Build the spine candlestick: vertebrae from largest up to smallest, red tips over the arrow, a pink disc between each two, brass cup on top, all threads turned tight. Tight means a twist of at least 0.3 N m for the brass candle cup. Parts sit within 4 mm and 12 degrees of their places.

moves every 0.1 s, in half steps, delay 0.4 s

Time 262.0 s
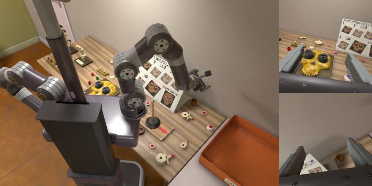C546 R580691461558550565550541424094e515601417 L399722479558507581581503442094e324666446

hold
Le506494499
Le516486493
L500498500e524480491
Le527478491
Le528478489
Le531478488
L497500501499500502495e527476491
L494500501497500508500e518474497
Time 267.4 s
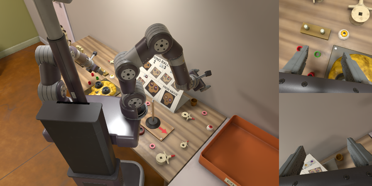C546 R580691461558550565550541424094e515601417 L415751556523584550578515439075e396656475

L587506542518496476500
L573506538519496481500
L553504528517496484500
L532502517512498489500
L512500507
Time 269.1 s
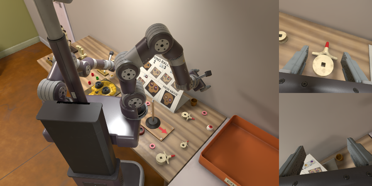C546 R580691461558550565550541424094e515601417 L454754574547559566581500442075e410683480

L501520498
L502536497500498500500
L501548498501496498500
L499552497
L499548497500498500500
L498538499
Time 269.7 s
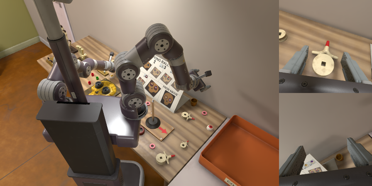C546 R580691461558550565550541424094e515601417 L454757574546559566582500443075e410684481

L497528498
Re502500501 L497514498e501508506
Le501498506
hold
hold
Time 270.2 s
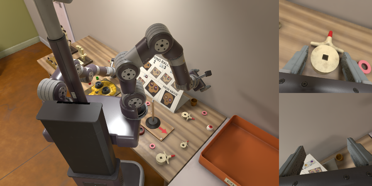C546 R580691461558550565550541424094e515601417 L455770574545559567583500444075e411695481

L498498499
hold
L498498499500500500495
hold
L498498496500500500495
hold
L498498499501500498495
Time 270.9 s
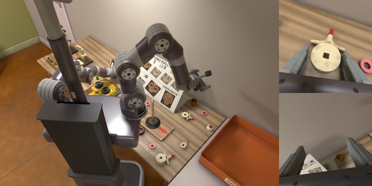C546 R580691461558550565550541424094e515601417 L455771574545559567583500444075e411696482

hold
L498498499500500500495
hold
R501506498498498499495 L498488499500500500495
R503520499497494498500 L498472499e501468506
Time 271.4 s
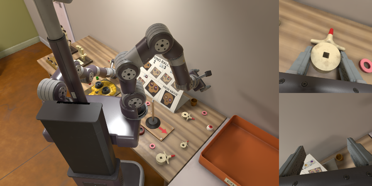C546 R580691461558550565550541424094e515601417 L455772574545559567583500444060e411696482

R508540503493490496495e524508503 L501450494e503440507
R514560504490484494500e552548507 L506434483500502500500e505420503
R517578506489480491495e570560508 L515426465500506500500
R522588507487478490500e543536506 L524420447500510500500e507402478
R522594507486478489495 L530420434500512500500
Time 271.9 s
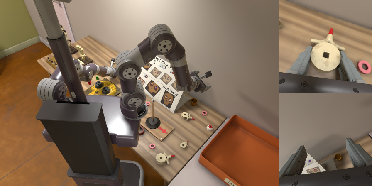C546 R581695461556551565552539424084e518602417 L455768574545559567583500444059e411693482

R521596508487476487500 L531420427498512499500
R521596508487476487495 L537420429498514499500
R522596509487476487500 L542424429500514500500
R522596509487478487495 L546426430501514498500
R524594508488478485500e560584509 L550428430499516497500e504466474
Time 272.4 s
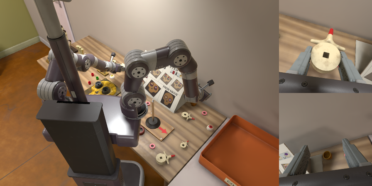C546 R587718464547554569569525433074e533620419 L460748561549559564579501439059e413670477

R522588507490478486495 L558430433498516499500
R517580506491480488500 L564432434500516500500
R514562504493486489495 L570436437500516500500
R511542502494490491500 L574436442498516499500
R504522500496494495495 L578438447498516499500
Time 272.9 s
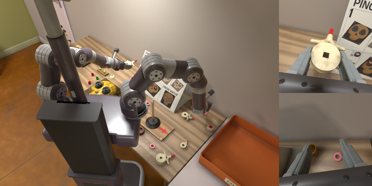C546 R593744467538558572585509448059e549643421 L472728543557559557571500429059e414651464

R501508498 L582438452500516500500
R501500498498500499497 L583442457500516500500
L576448465499514497500
R498496499 L559460473499512497500
L542468481501508498500
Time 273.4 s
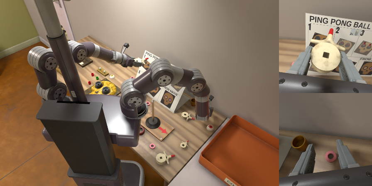C546 R597758468534559574591501458049e554658422 L491712528564559549561500421059e419638456

L524480489500504500500
L507492493500502500500
hold
hold
hold
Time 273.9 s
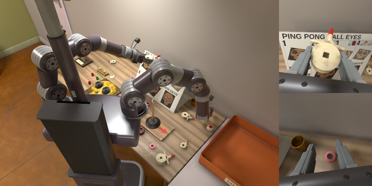C546 R597758468534559573591500458046e554658422 L508701521569559542552500415059e427629455

L498496499
hold
R497496498
hold
R497496498
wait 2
R502512501
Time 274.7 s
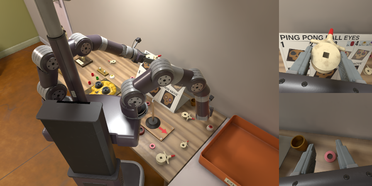C546 R597757468534559573591500458046e554658422 L509701520569559542552500415059e427628456

R505528503503502499500 L497498498
R505542503
R506548501
R502544501
R498538499
R498526499
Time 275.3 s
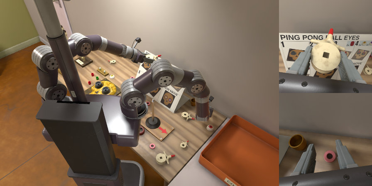C546 R597760469534559573591500457046e555661422 L508701520569559542552500415059e427628456

R497516498
R498514499
hold
hold
R498514499498500503500
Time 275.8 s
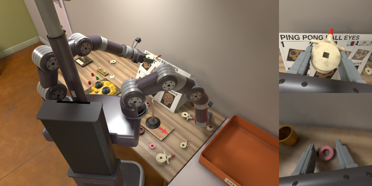C546 R598771469535558574590500457045e555672422 L508701520569559542552500415059e427628456

hold
R498512499
R498508499
R498502499498500503495
R498500499498500503500
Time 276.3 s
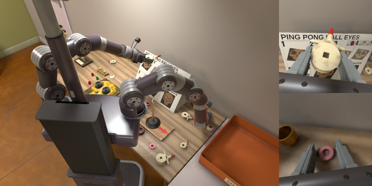C546 R598771469536557574590499457045e555674422 L508701520569559542552500415059e427629456

R496500500498500503495
hold
R496500500499500502495
hold
R496500500500500500495
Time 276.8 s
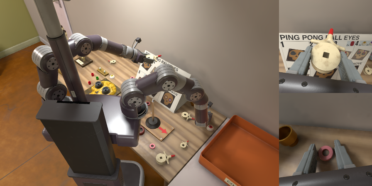C546 R599771469535558574590499457036e555673422 L509701520569559542552500415059e428629456

hold
R496498500 L498500499
R496488500 L496510500
R496472500 L492522502
R492442505500498500500 L492524502
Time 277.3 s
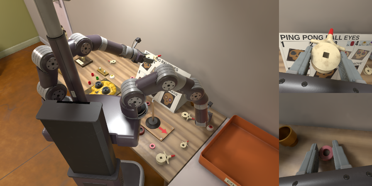C546 R599771469535558573590499457032e555672422 L508701520569559542552500415059e427628456

R486416510 L492522502501500498500
R480400521500496500500 L493512500
R472394530502496501500
R468394537502494501500
R468394537502494501500
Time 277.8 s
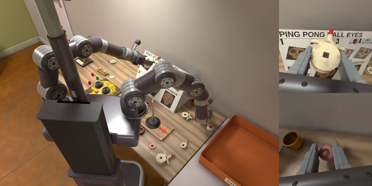C546 R598763470535558573590499457032e555666423 L508706521569559542552500414059e427632456

R467396538502494501500
R467396538502494501500
R464396539500494500500
R462398542500494500500
R459402547502492501500
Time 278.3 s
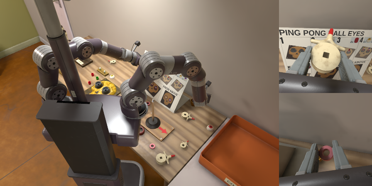C546 R591735479533559574592500460032e547640427 L507707521569559542552500414059e427634456

R453410553502492501500
R445424562500490500500
R440436571500490500500
R440452571500490500500
R441468565502492501500
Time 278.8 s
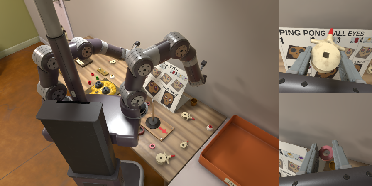C546 R581709491529558576594500465032e533618431 L507707521569559542552500414059e427634456

R455478550502494501500
R468484532501494498500
R484490514501496498500
hold
hold
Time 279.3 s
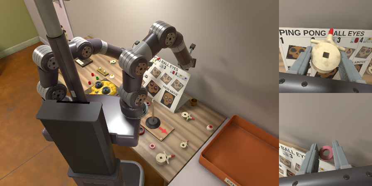C546 R566696509523559578596500471032e520608436 L507707521569559542552500414059e427634456

hold
B500502496
B500507488
B499512480
B499517472
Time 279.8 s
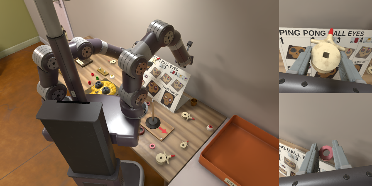C546 R563695512522558578596500474032e517608438 L507707521569559542552500414059e427634456

B499522464
B499526455
B499530449
B499534443
B499537437
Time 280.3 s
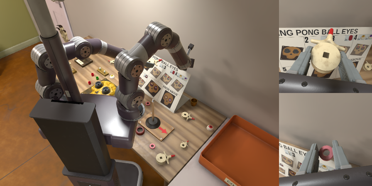C546 R565695504527558577594500467032e514607433 L510707516572559537546500411059e425634457

B499540431
B499543427
B500545424
B500547420
B500548418
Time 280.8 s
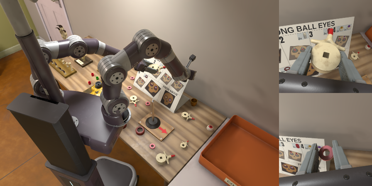C546 R566695477543558569585500448032e503607420 L515707501578559521526500403059e420634460

B500549418
R497498501 B500549418
L497498501 B499548418
B499547419
B500546422
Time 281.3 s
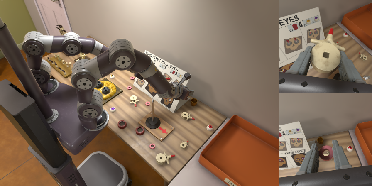C546 R558695440561558554566500425032e481608404 L516707478581559497496500400059e414634467

B500545425
B500542429
B499539433
B499535439
B499532446
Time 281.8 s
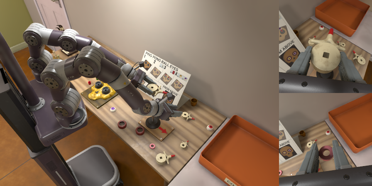C546 R539695406574558533541500409032e455608395 L510707455576559473467500406059e409634476

B499528453
B499524460
B499519467
B499514475
B499509484
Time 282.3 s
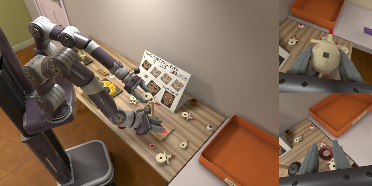C546 R518695386580558515518500402032e433608394 L501707440568559456446500416059e408634483

B500505492
hold
hold
hold
hold
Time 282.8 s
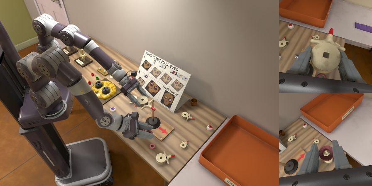C546 R508695379581558507509500400032e422608396 L497707434563558449438500422059e408634487

hold
L505500510
L517504522
L529508532
L537512542
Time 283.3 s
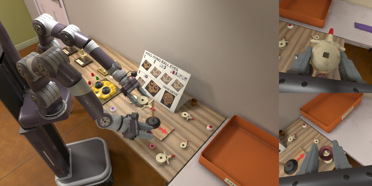C546 R508695378581558507508500400032e422608396 L497707434563559449438500422059e408634487

L540512546
L536510544
L528506534
L519506523
L507510511
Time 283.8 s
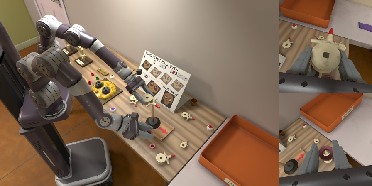C546 R508695379581558507508500400032e422608396 L504710442563559449437500422059e413635489

L500518504
L497522501
L497520501
L495516504502500501500
hold
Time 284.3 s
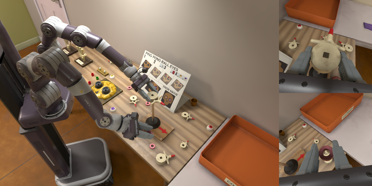C546 R508695379581558507508500400032e422608396 L510713448563558449437500422059e419638492

hold
hold
L495512504
L495532504
L493556503
L492578505
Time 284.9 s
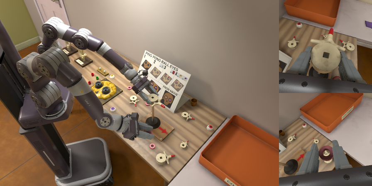C546 R508695378581558507508500400032e422608396 L511717447563559449437500422059e420642492

L494586506
L494590506
L492592505
L492592505
L494586506
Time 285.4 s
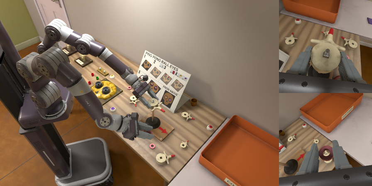C546 R508695378581558507508500400032e422608396 L511728447563558449437500422059e422652492

Re504502498 L494574506e508564498
Re505500496 L492556505e508544498
L492538505e508528498
Re501502498 L492526505e508516498
L492520505
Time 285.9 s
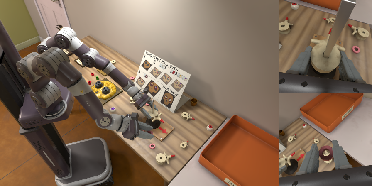C546 R508695378581558507508500400032e422608396 L511753447563558449437500422059e424674491

hold
L494502506500500500514
hold
hold
L497498501
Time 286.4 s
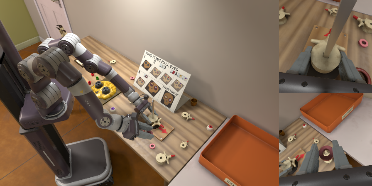C546 R508695378581558507508500400032e422607396 L511763447563558449437500422059e426682490

hold
hold
hold
hold
hold
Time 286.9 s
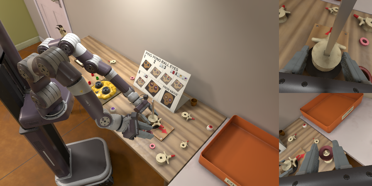C546 R508695379581558507508500400032e422607396 L510764448563559449437500422073e425682491

hold
L498496499
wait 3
R496500518500496500500 L486486510
R495502539500492500500 L476472520
R491506563500486500500 L462458535
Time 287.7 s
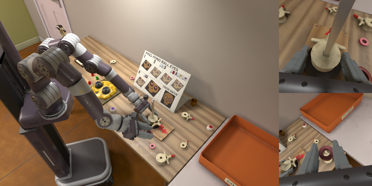C546 R508695379581558507508500400032e422607396 L510764447563559449437500422073e425682491

R489510582500480500500 L448450550500498500500
R488512599500476500500 L442456570500490500500
R488512606501474498500 L444468586500484500495e457444535
R487514608500474500500e507510530 L450476596499482502500e472444537
R487516608500474500500e506512532 L451480601499478502495
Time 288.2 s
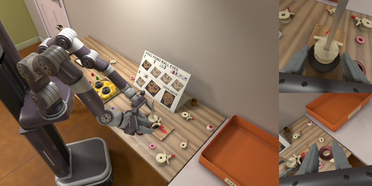C546 R507697388580559513516500401032e422607398 L504757453564558450438500422073e422675493

R486516609500474500500 L453486605500476500500
R486514609500472500500 L457484607500476500500
R485514608502472501500 L460486609500476500500
R486514609503474499500 L464486612502476501500
R486516606501474498500 L468486612502476501500
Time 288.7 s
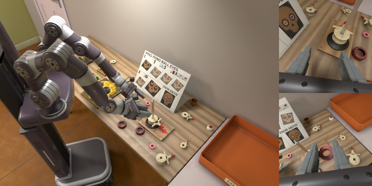C546 R505701417575559530538499408032e423609406 L491750477571558460451500413063e412660503

R487514605500474500500 L470486613500476500500
R488512596502476501500 L473486615500474500500
R488510584502478501500 L479486617502474501500
R491508560500484500500 L485486615502474501500
R493504538500490500500 L488486617500474500500
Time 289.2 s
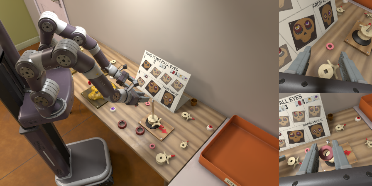C546 R502706446566559548559499419032e427612416 L482746506578558477471500404063e407651514

R496502518501494498500 L493484618500474500500
L494486616502476501500
R498498499 L498488617502476501500
L501492616503474499500
L502502610503476499500
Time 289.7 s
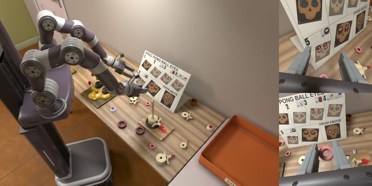C546 R500708463557559557570500429032e430615423 L478742537581558495494499400063e403647526

L504512596500480500500
Re498500499 L503532570500484500500e526528542
L501550548502488501500
L498550529502492501500
L498536518
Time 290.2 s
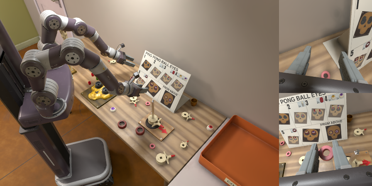C546 R500708464557558557571500429032e430616423 L479742567580558512515500401063e402649537

L497518508
L497502501500498500500
hold
L498498499
hold
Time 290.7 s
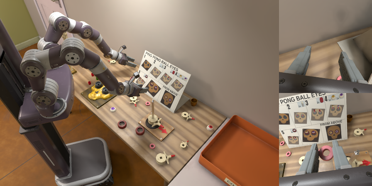C546 R500708464557559557571500429032e430616423 L480753577579559517522500402063e407658545

hold
L499498497
R498498496
hold
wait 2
R508502491
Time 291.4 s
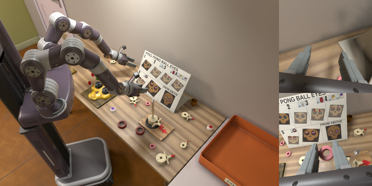C546 R500708464557559557571500429032e430616423 L479753577579559518523500403063e407659545

R519504481
R531506470
R540506462
R543508458
R540508459499502502500
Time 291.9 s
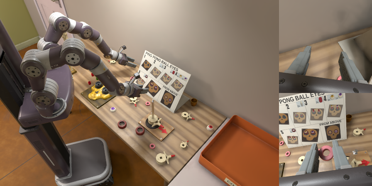C546 R501709462557559557571500429032e431616423 L479753577579559518523500403063e407659545

R529506469
R520504479500500500500
R509510489
R500518496
R498522499
